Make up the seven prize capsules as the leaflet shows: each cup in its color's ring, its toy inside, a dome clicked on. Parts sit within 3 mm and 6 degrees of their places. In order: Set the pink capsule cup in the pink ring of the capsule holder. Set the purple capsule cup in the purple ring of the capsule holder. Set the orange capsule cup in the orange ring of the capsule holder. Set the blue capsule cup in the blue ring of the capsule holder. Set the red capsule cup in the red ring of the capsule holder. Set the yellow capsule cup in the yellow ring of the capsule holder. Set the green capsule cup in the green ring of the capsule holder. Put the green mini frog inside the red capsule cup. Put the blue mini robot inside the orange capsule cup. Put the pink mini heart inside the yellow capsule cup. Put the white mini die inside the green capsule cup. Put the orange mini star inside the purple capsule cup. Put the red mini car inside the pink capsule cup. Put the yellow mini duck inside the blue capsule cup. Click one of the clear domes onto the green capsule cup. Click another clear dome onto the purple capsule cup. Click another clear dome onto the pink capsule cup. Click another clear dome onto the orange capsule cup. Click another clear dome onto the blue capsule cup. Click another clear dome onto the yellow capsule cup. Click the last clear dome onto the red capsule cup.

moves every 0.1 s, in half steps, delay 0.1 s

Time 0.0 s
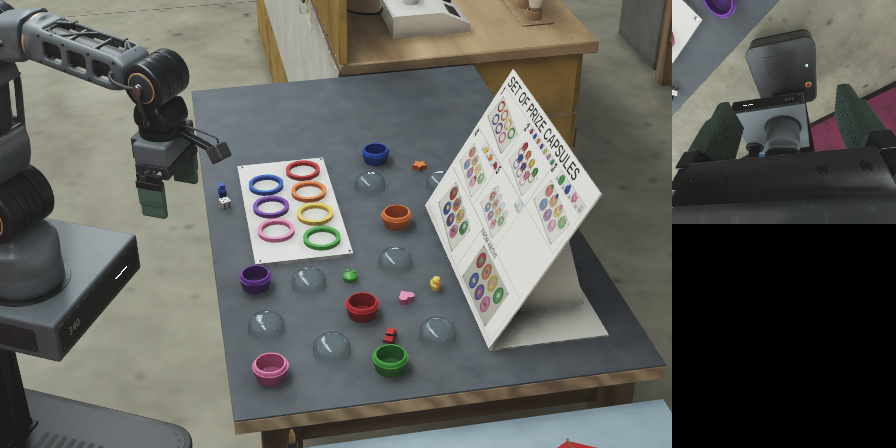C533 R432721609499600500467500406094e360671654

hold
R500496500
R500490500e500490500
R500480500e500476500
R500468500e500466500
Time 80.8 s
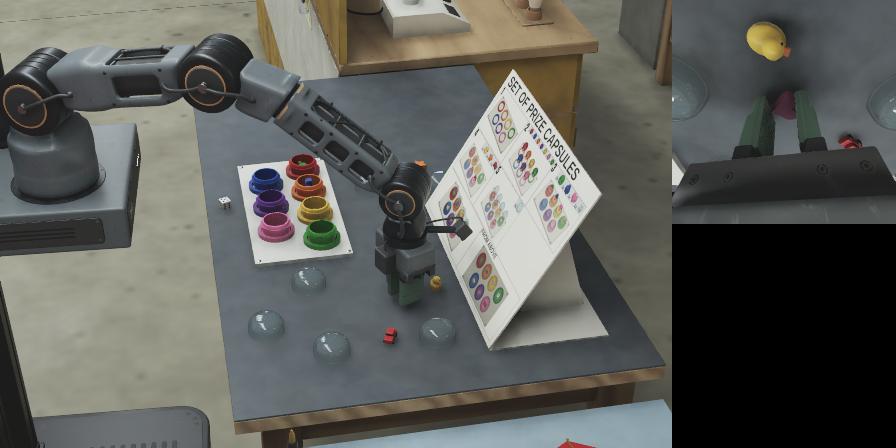C533 R521771612500600500551500414024e451678633

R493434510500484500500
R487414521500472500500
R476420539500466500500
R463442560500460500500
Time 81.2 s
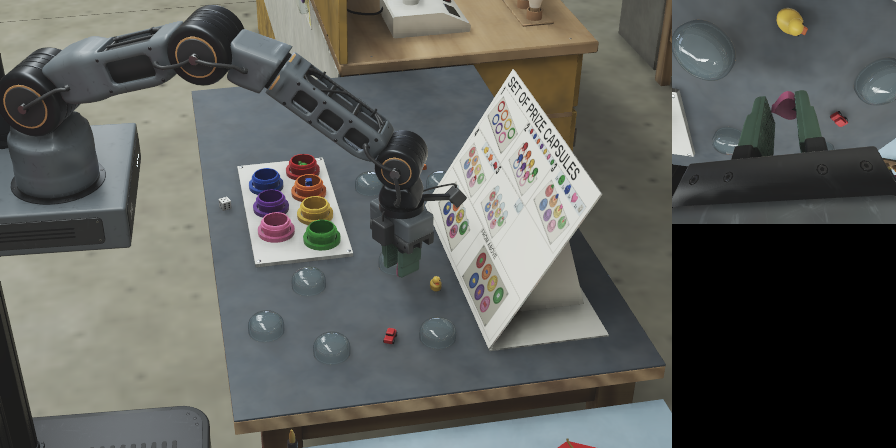C533 R518756616500600500565500424025e447664636

R451468581500454500500
R443486593499450503500
R440496601499446503500
R440500601500444500500
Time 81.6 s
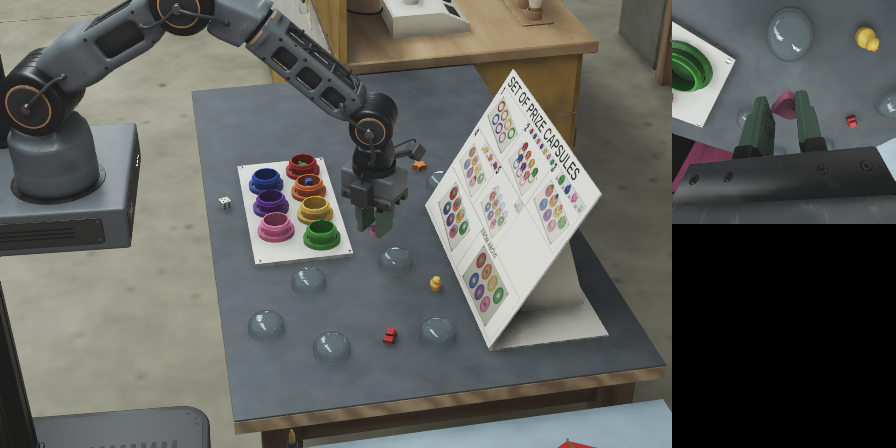C533 R507751636500600500588500453024e440649646

R441502598500446500500
R441500598501448502500
R442500600501450502500
R443502598500452500500
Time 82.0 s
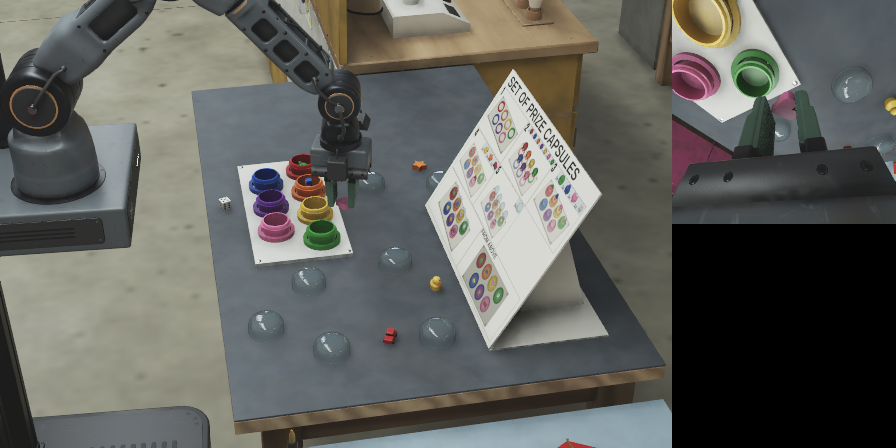C533 R494751657500600500600500491024e433641656

R449506586500460500500
R458508569501472502500
R472512545503482501500
R485514524
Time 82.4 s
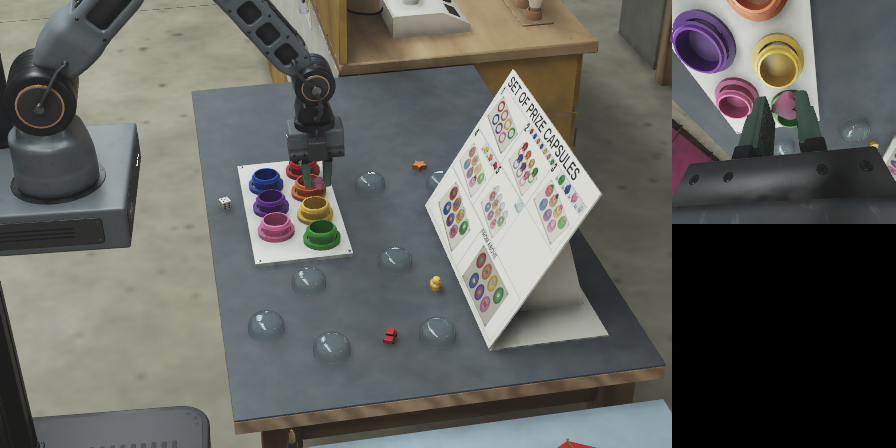C533 R485753673500600500599500515024e430638664

R495510509
hold
R501500502500500500500
R500500500
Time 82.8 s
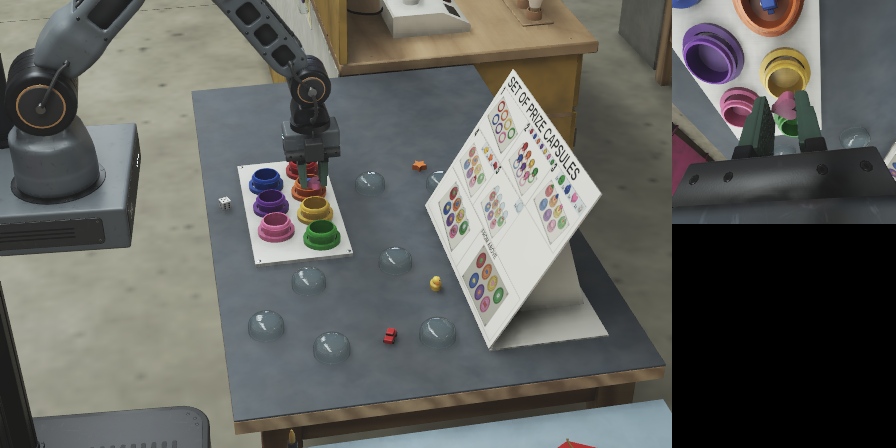C533 R484754674500600500599500515024e430638664

R500504500
R502516499
R504530498
R504540498
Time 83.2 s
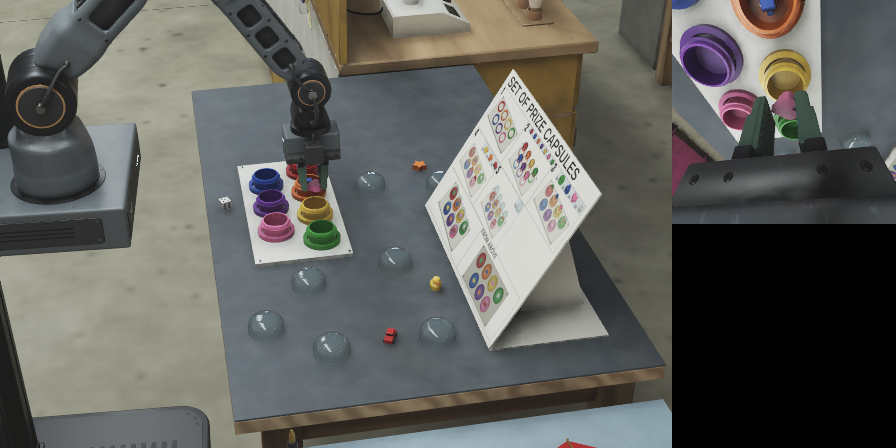C533 R484757674500600500599500515024e432640665

R502540499
R500530500
R500518500
R500506500
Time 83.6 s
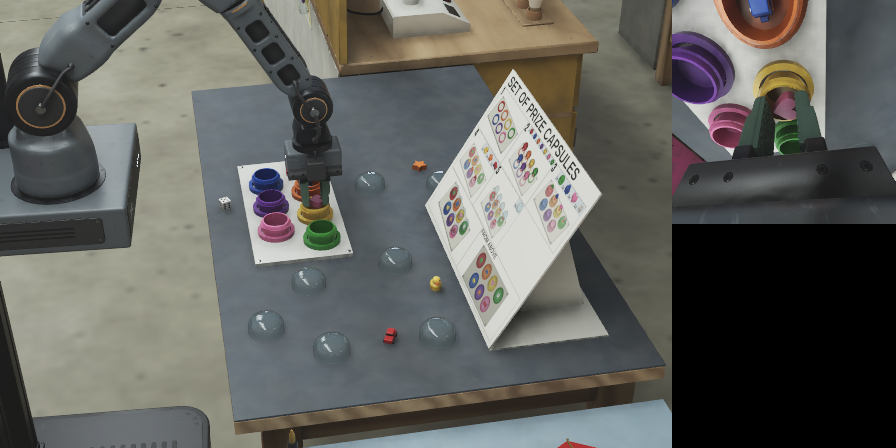C533 R485764674500600500599500515024e436644665

hold
R500500500
hold
R500500500500500500520
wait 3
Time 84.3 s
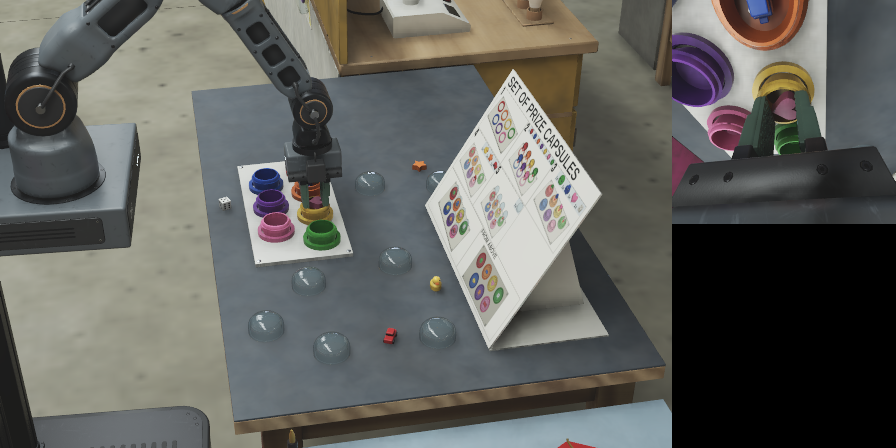C533 R485764674500600500599500515024e436644665

hold
hold
hold
hold
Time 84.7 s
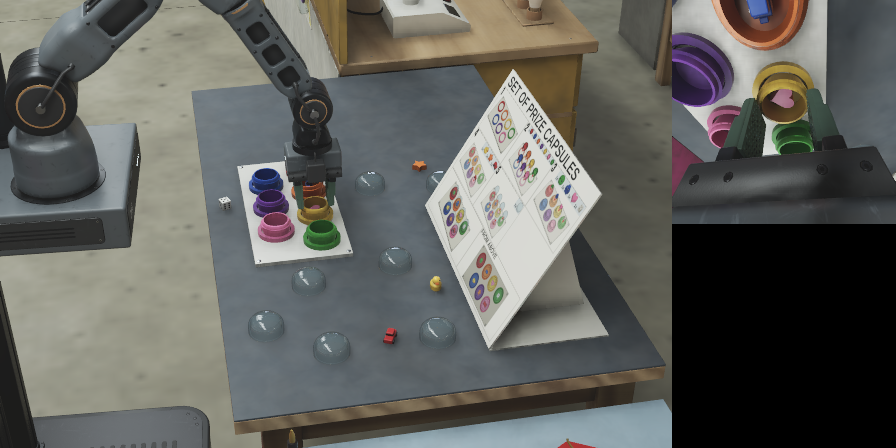C533 R485764674500600500599500515044e436644665

R500498500
R500488500
R500474500
R498456501
R497446499
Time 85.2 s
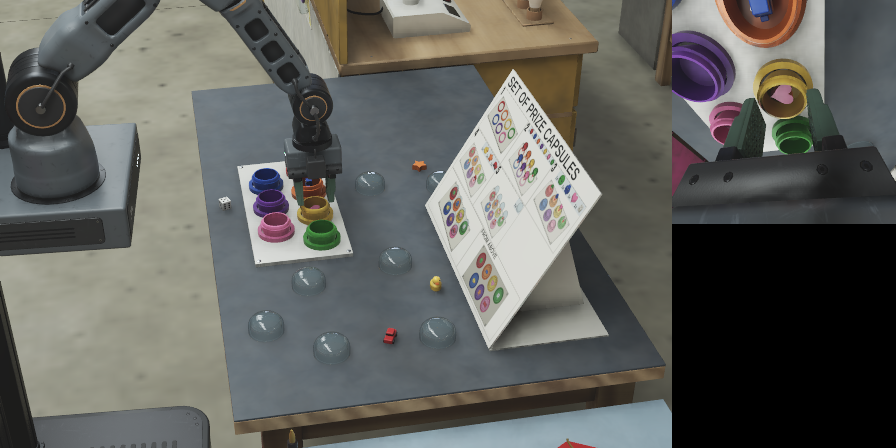C533 R485760674500600500599500515044e433641665

R499456498
R500472500
R500488500
R500496500
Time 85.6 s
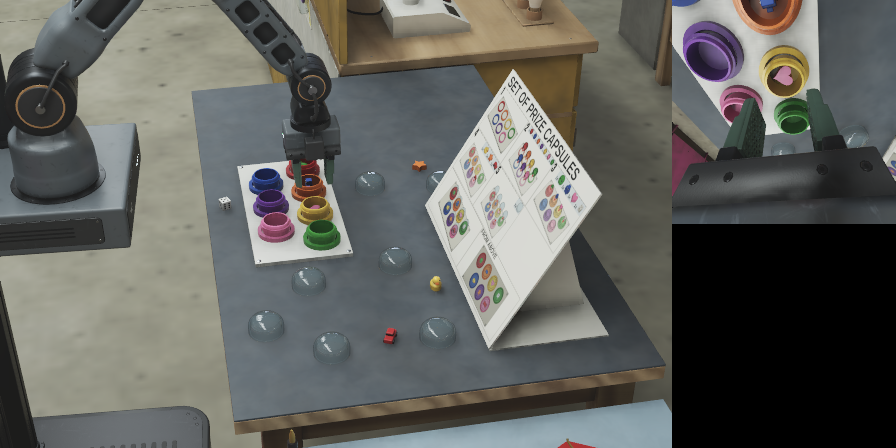C533 R484752674500600500599500515044e429637664

hold
hold
R495486502500504500494
R483474505500510500500
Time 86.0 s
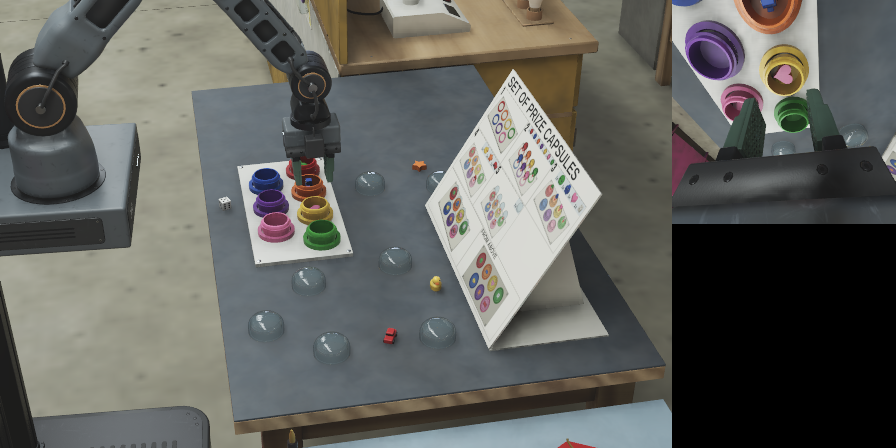C533 R484751674500600500599500514044e428637664

R454474514500528500500
R426484520501548502500
R410494525501562502500
R408498525501568502500
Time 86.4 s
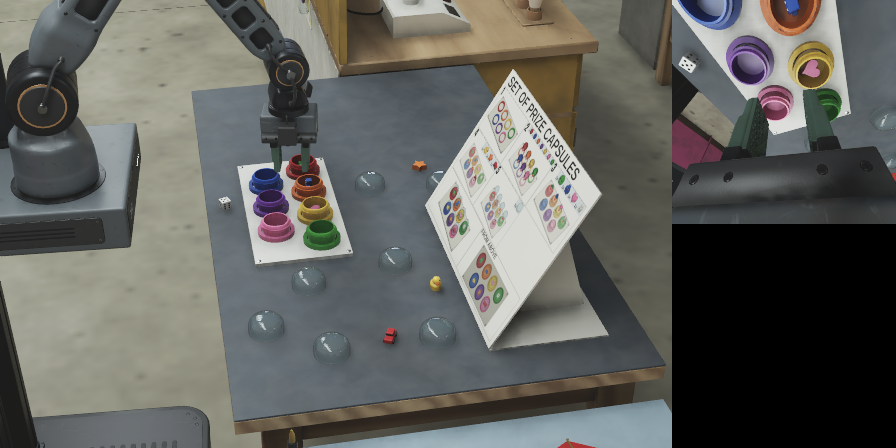C533 R470747678500600500598500482038e419630665

R411500526500570500500
R413502526500570500500
R417508524501566502500
R424518521501562502500
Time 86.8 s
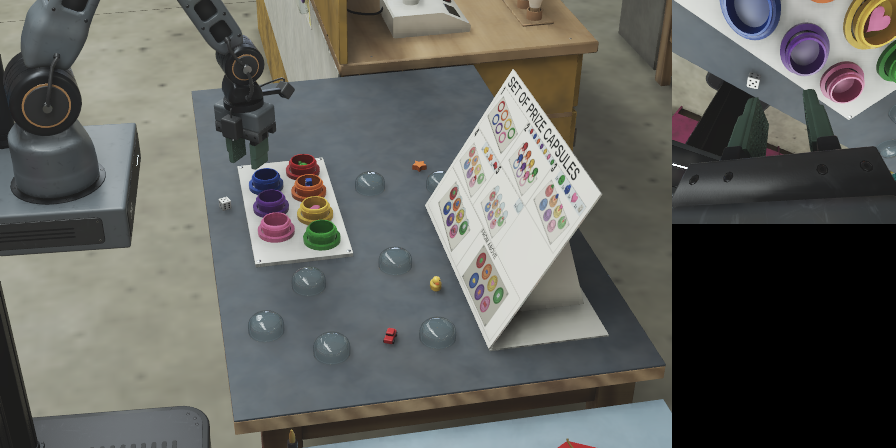C533 R451748683500600500577500436038e409625667

R446540515501556502500
R469558509501546502500
R486554504501532502500
R495536502502516499500
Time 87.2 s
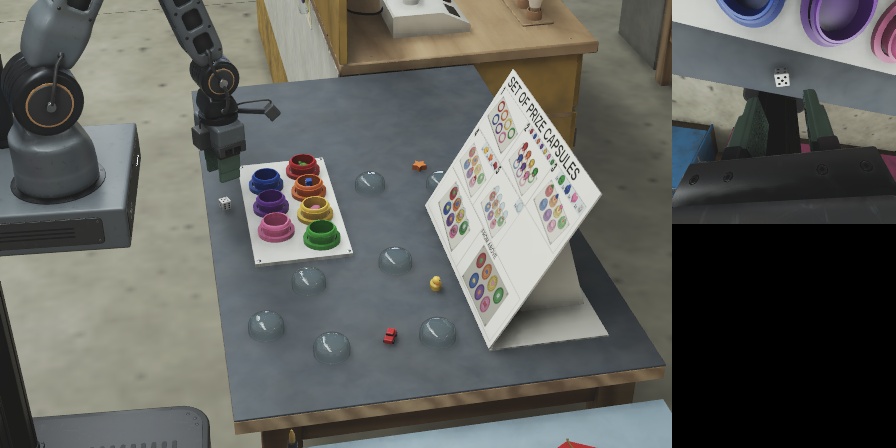C533 R443758686499600500550500414038e414628672

R498516501502506499500
hold
R502500499
hold
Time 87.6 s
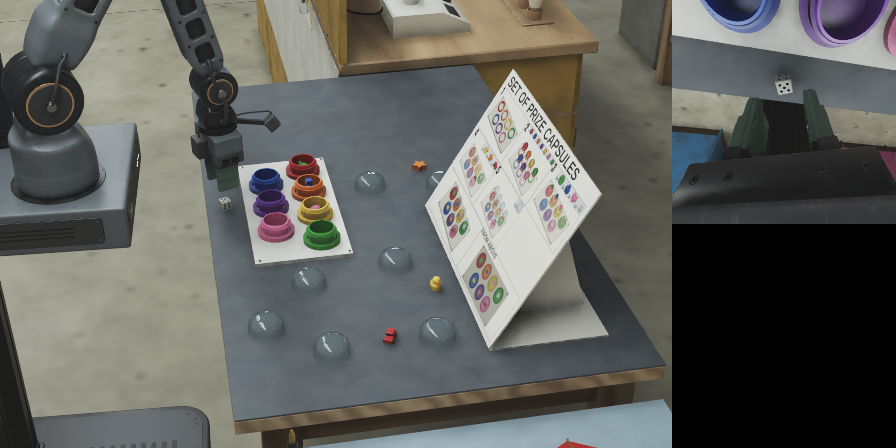C533 R443760686500600500548500412038e416630673

R500504500
R500516500500498500500
R500528500500496500500
R500538500
R499540498
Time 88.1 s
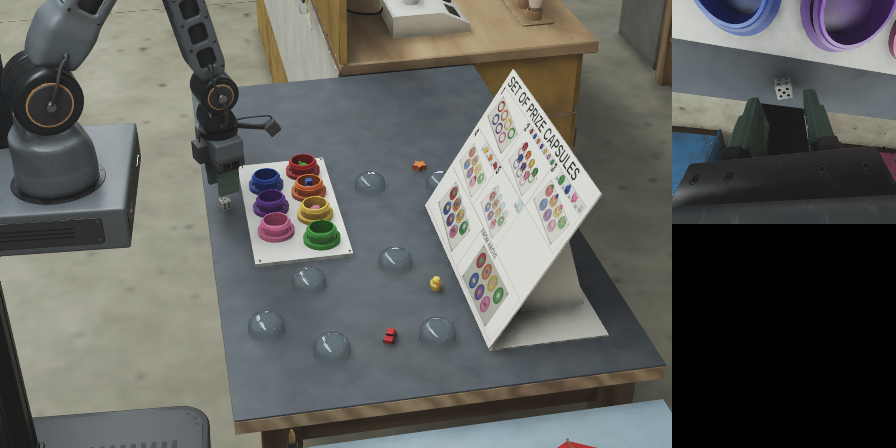C533 R443764686500600500550500413038e421634675

R500530500
R500518500
R500508500
hold
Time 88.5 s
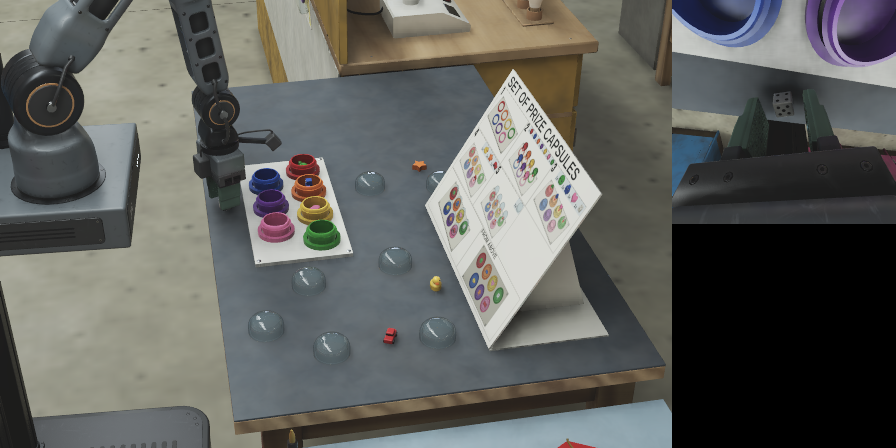C533 R442770686500600500550500413038e425637677

hold
R500500500500498500478
hold
hold
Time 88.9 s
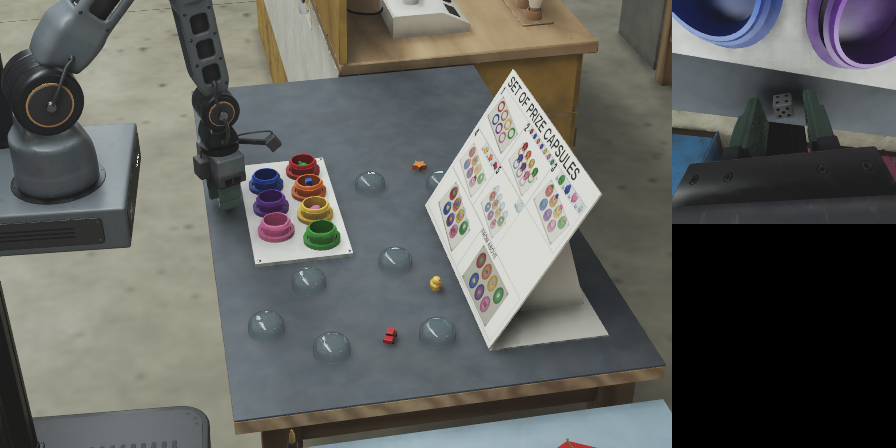C533 R443770686500600500550500414038e425637677

hold
hold
hold
hold
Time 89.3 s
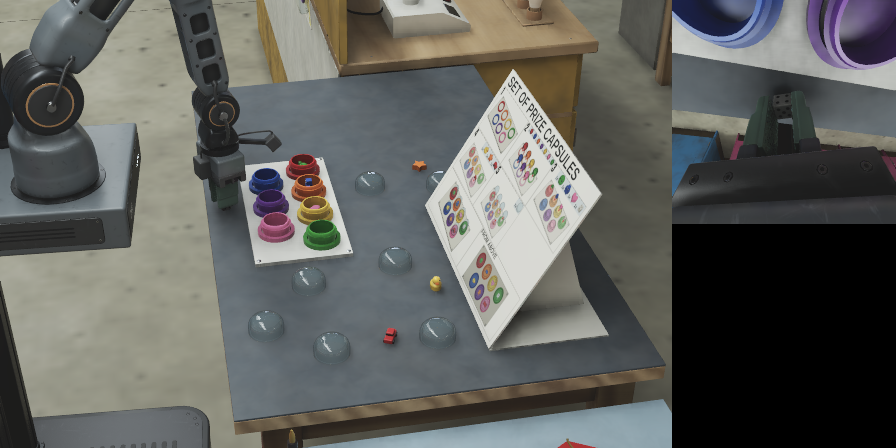C533 R443770686500600500550500414018e425637677

hold
R500480500
R503456497498502501500
R511430491499508498500
R525416482500514500500
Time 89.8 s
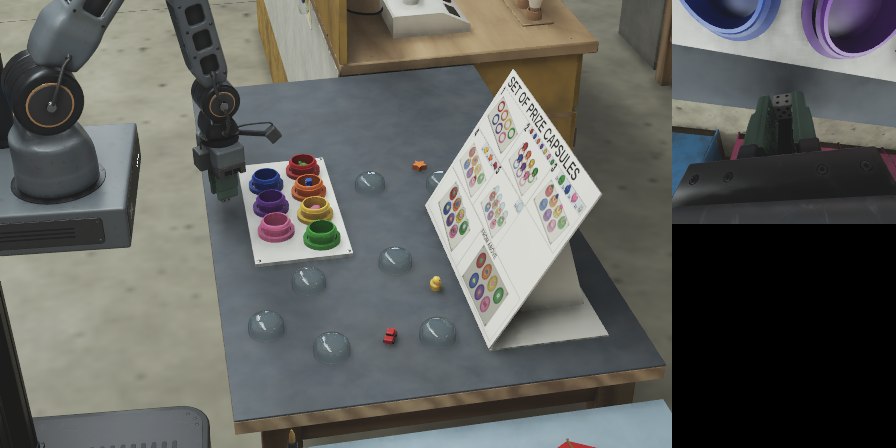C533 R444761685500600500548500412018e418631673

R548432466500516500500
R571460449500518500500
R592482437500522500500
R603496430498524501500
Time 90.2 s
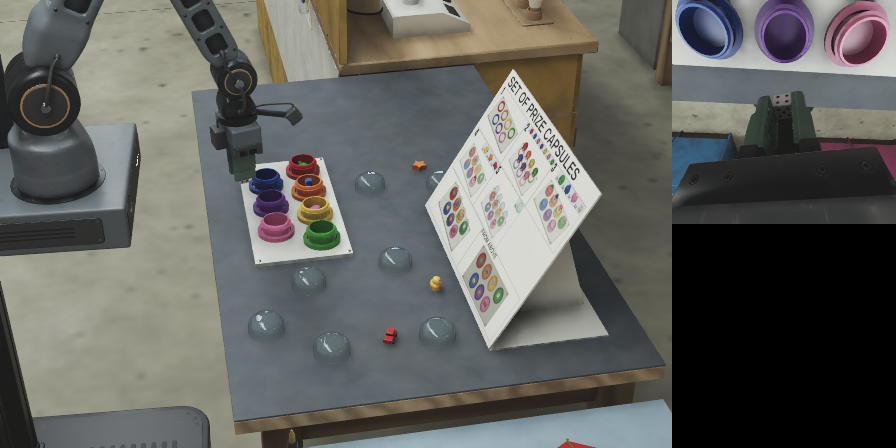C533 R458751675500600501535500406018e415628664

R605500427498522501500
R604502428500522500500
R594504432500520500500
R581506442499516498500
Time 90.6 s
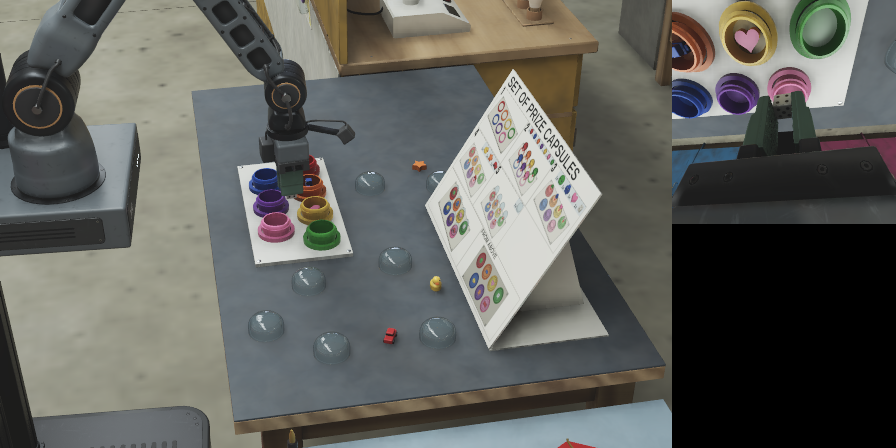C533 R479751660499600501520501402018e426634657

R555512462499510498500
R530518480
R512514492
hold
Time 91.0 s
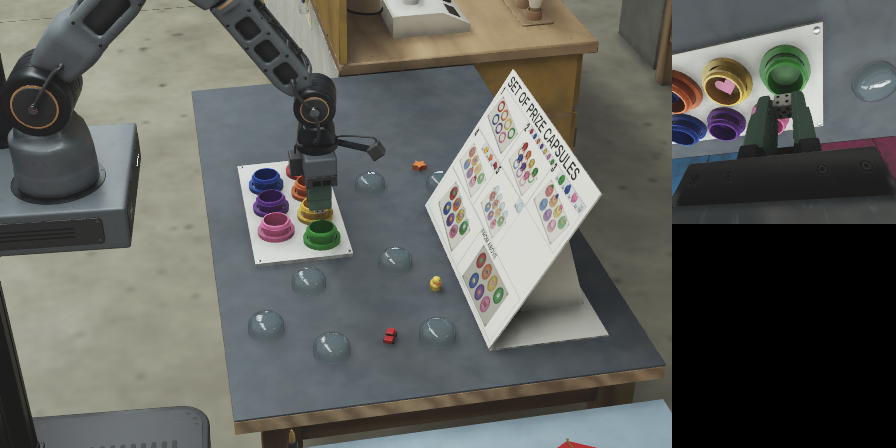C533 R487754654500600500516500401018e432639655

hold
R500516500
R502534499
R502542499
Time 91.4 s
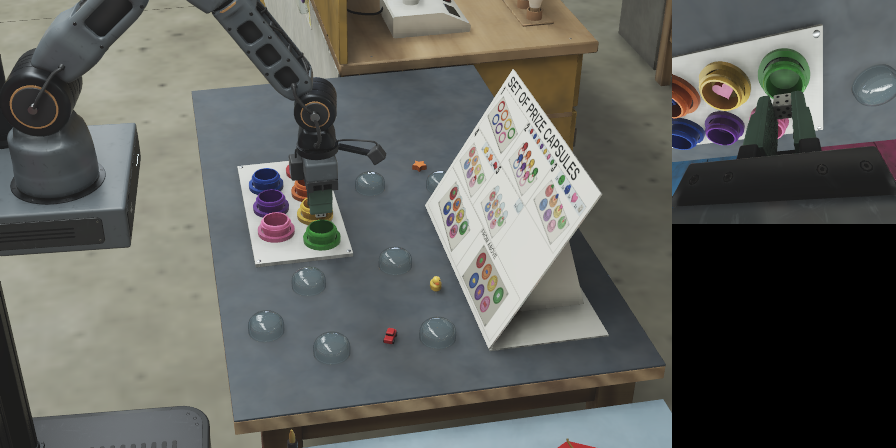C533 R487758654500600500516500401018e434641655

R502540499
R500530500
R500518500
hold
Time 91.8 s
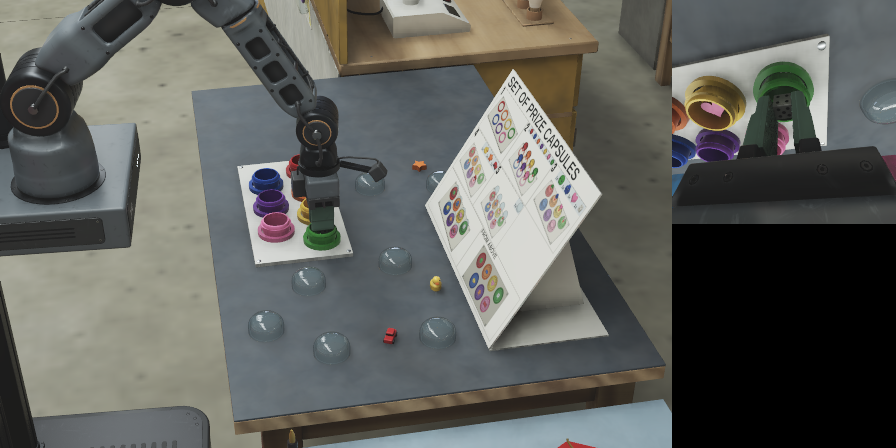C533 R488764654500600500516500401018e437645654

hold
R500500500
hold
R500500500500500500520
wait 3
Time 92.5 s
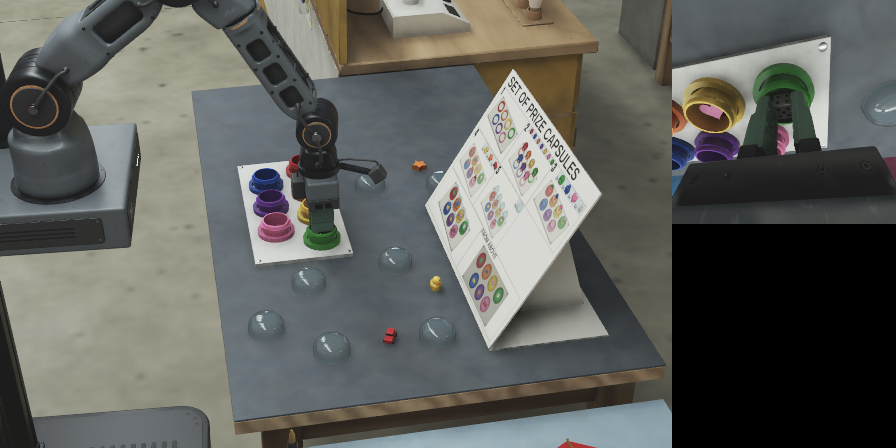C533 R488764654500600500516500401019e437645654

hold
hold
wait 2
R500498500
R500488500
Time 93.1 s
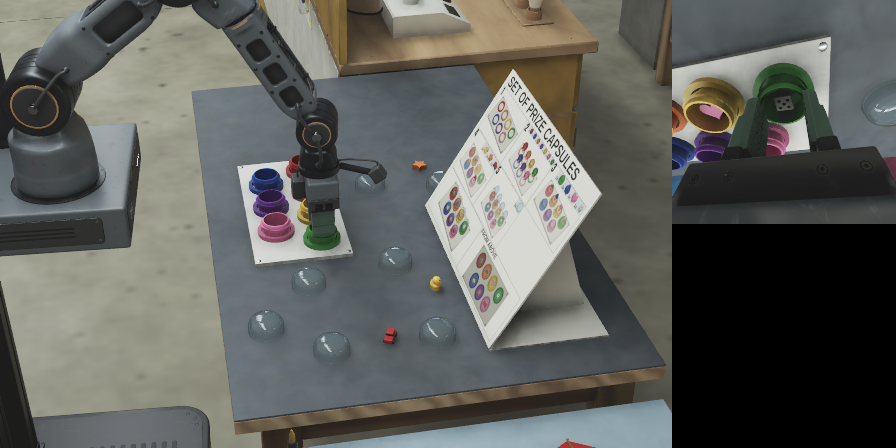C533 R488764654500600500516500401038e437645655

R500474500500500500506
R500456500
R500446500
R500456500
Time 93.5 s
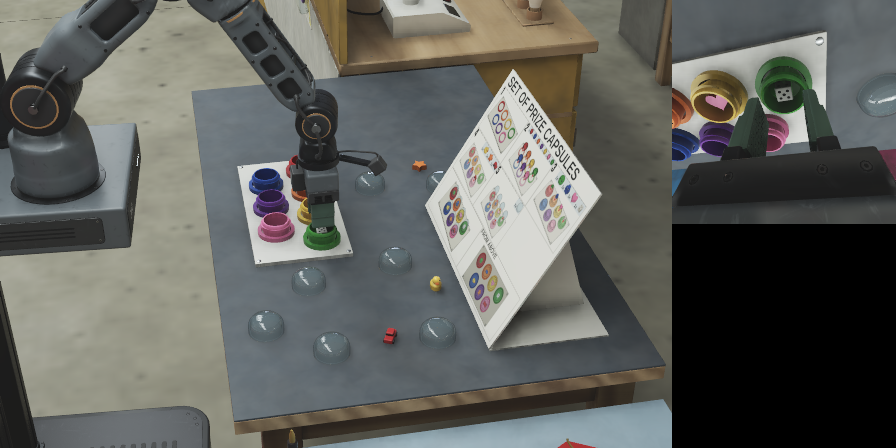C533 R488757654500600500516500401038e433640655

R500474500
R500488500
hold
hold
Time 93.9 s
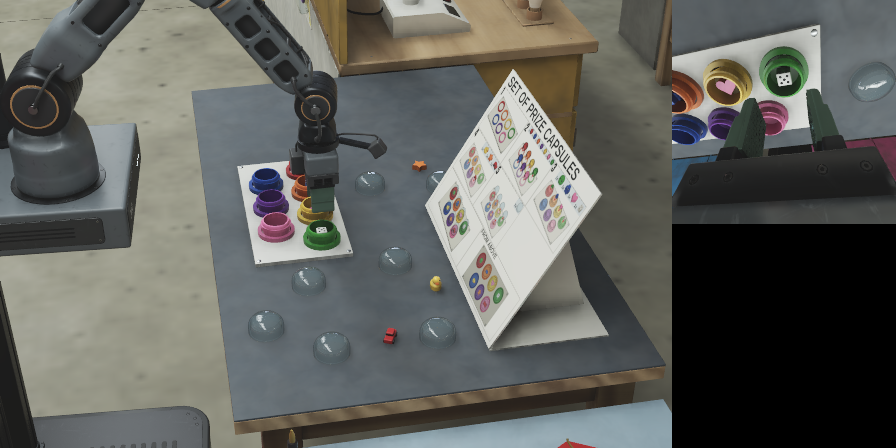C533 R488752654500600500516500401044e431638655

hold
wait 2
R502486505
R510476517498502501500
R527474545500506500500
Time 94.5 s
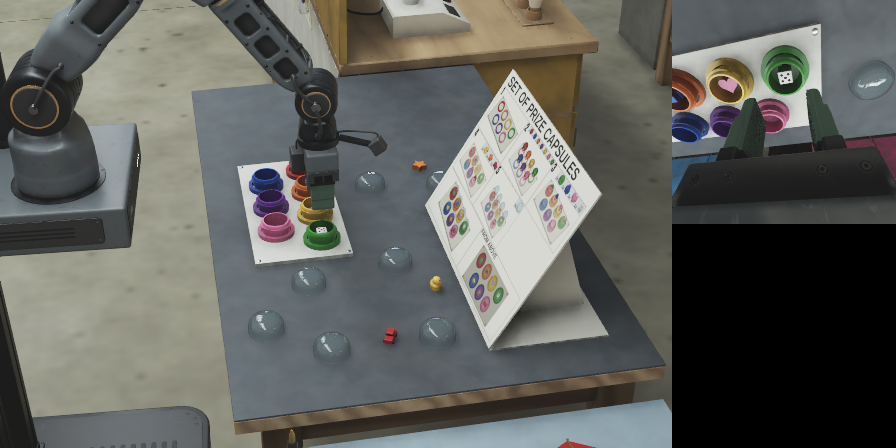C533 R488749656500600500515500401044e430637655

R543482573500508500500
R554490592500512500500
R557498599500514500500
R560500600500514500500
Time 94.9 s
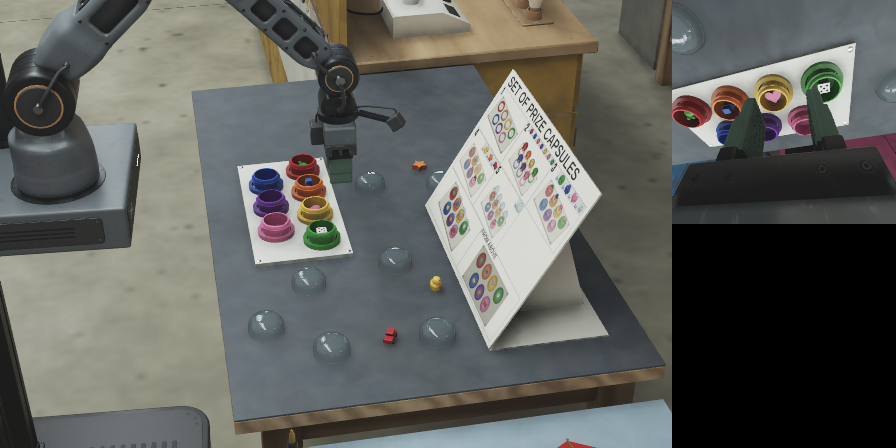C533 R499747674500600499507499400044e434643664

R559500599502514499500
R559500599502516499500
R556502598502516499500
R552516588500514500500
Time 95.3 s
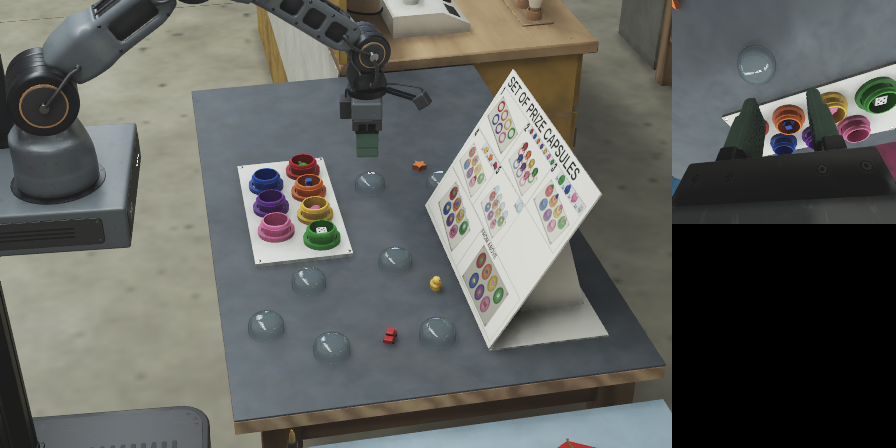C533 R512747695500600499495499400044e441655674

R542532571500510500500
R529554546502508499500
R517566528502508499500
R509554511
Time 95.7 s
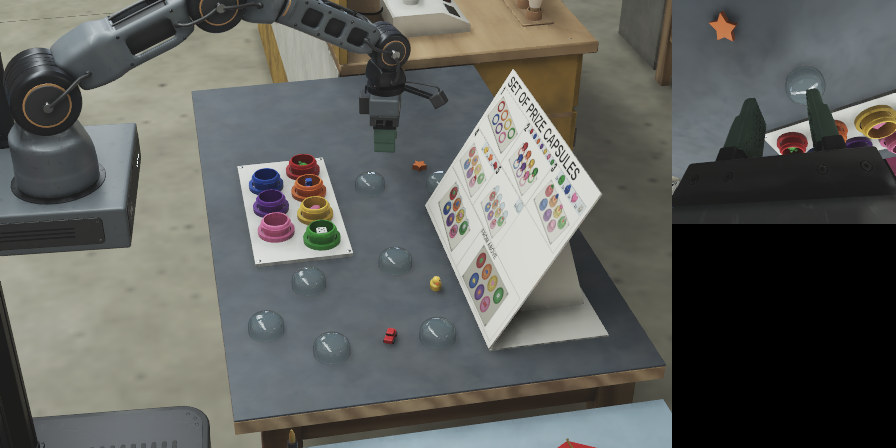C533 R519757707499600499488499401044e447670681

R503536503501502497500
R499516498
R499504498
hold
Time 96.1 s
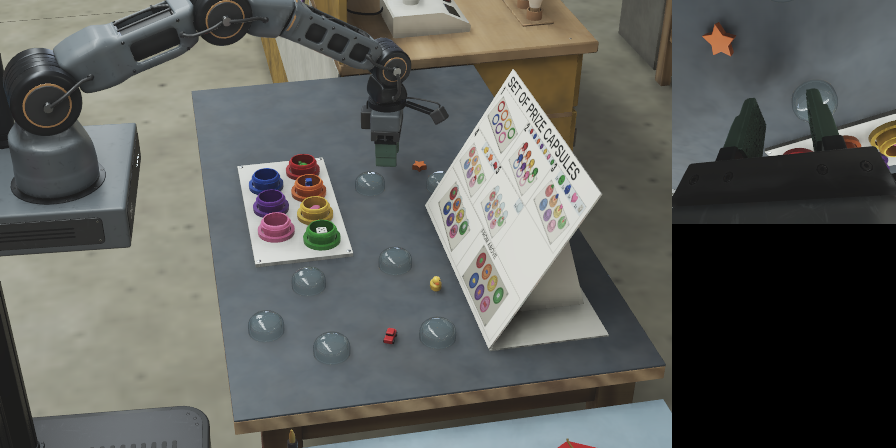C533 R519762707500600500487500401044e448673681

hold
R500500500 B504500502
B517500507
B532500513
B540501517
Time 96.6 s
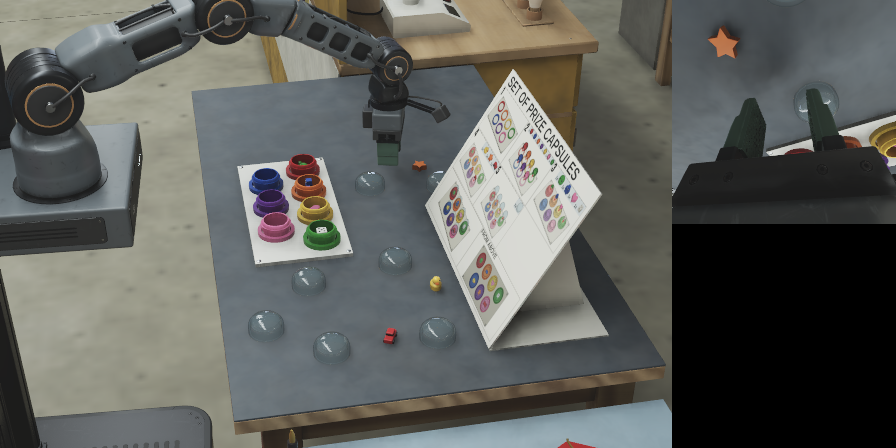C533 R523762709501600500488500401044e454673683

B539501517
B528501512
hold
hold
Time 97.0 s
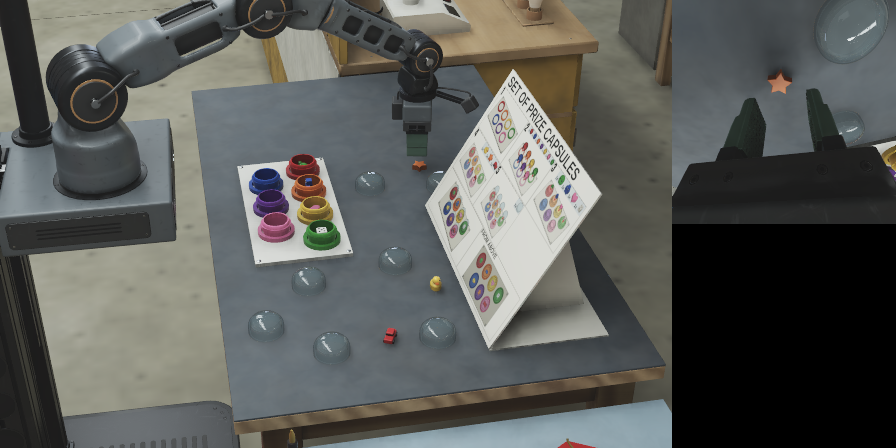C533 R535763718500600500492500400044e465673688

hold
hold
hold
hold
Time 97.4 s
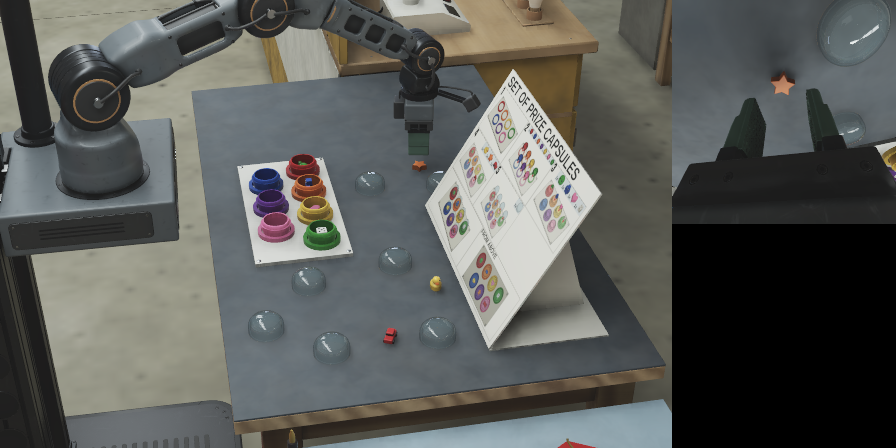C533 R535762717500600500492500400044e465673687

hold
hold
R500516500
R503530501
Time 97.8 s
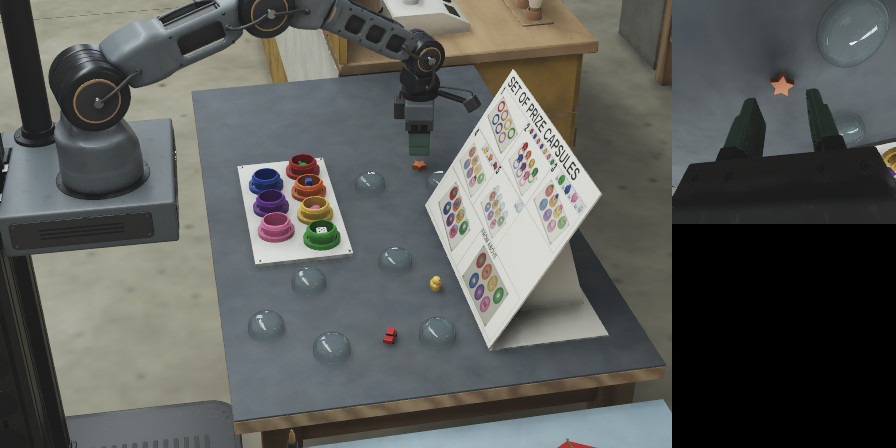C533 R535762717500600500492500400044e465674687

R503540501500498500500
R503540501
R500532500
R500518500
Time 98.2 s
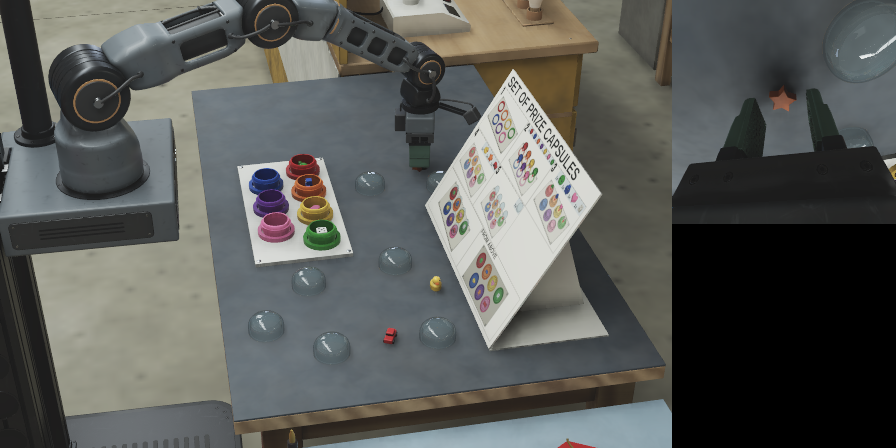C533 R535771717500600500493500400044e466680688

R500508500
R500502500
hold
R500500500500500500480
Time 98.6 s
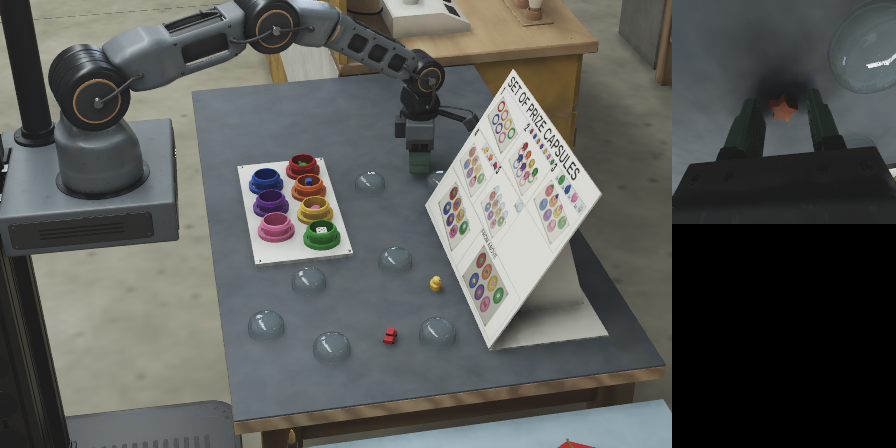C533 R535773717500600500493500400044e467681688

hold
hold
hold
hold
hold
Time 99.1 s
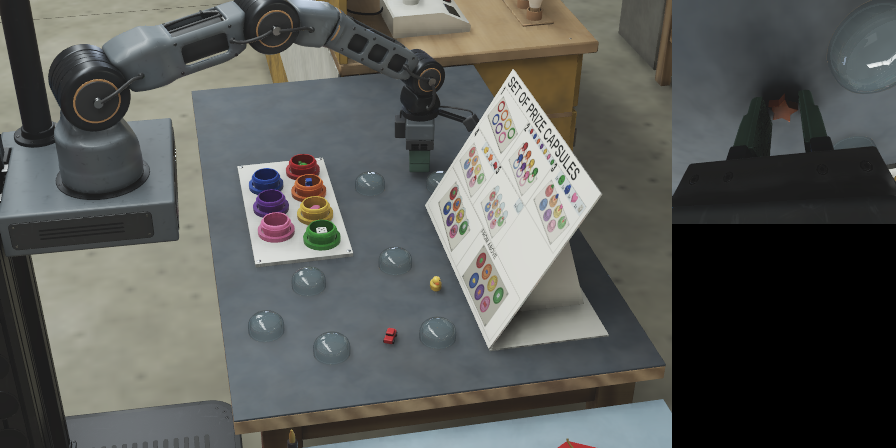C533 R535772717500600500493500400027e467681688

hold
hold
R499482498
R497458497
R486428493500494500500
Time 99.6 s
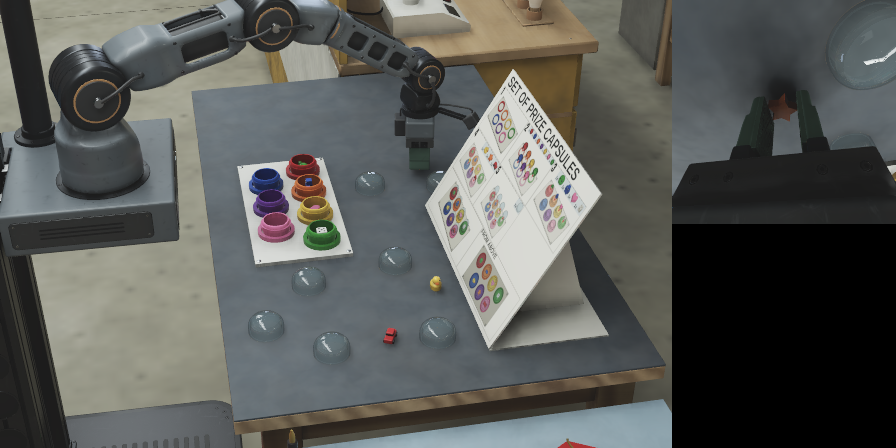C533 R535768717500600500493500400027e466677688

R472410486501486502500
R448420473501482502500
R425444459500482500500
R406472450500480500500
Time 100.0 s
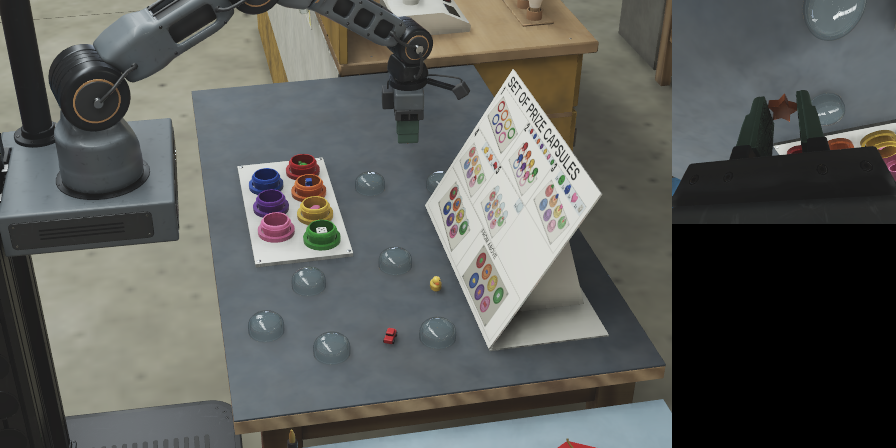C533 R524752712500600501505501400027e458656684

R394490444498478501500
R392500443498476501500
R392500443499476503500
R388502440499476503500
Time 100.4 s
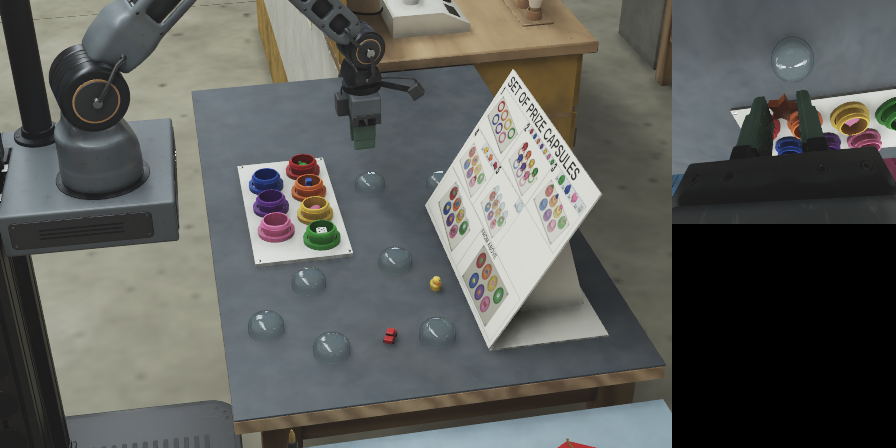C533 R501751700500600500522500402027e446639678

R389502442500476500500
R389502442500476500500
R392502443498478501500
R402506447499482503500
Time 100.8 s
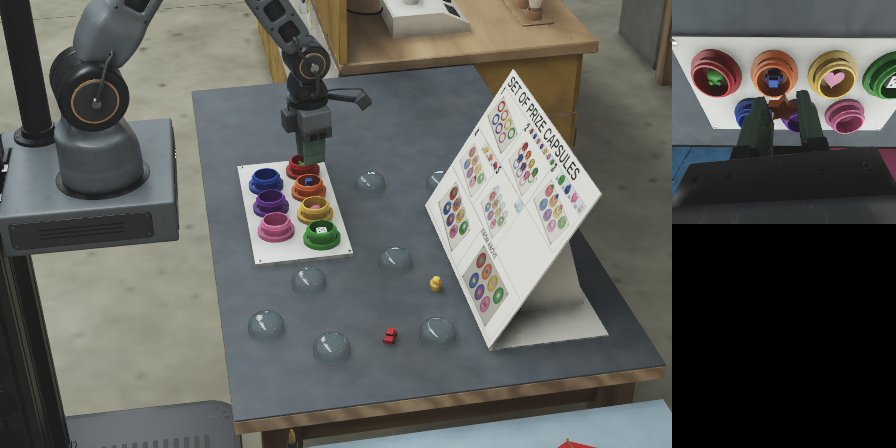C533 R477751687501600500539500408027e434629672

R418508458499486503500
R445514470498492501500
R471516484500496500500
R489512494
